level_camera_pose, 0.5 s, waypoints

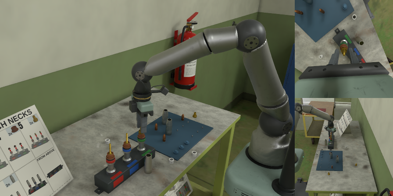R -9 554 929, 0 100 0, 37 0 -93, 31. Base. Camera 1525, 1 42 91, 100 -2 0
R498638482500600500537500407031 B500500500

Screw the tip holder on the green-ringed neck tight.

R498639482500600500596500472031
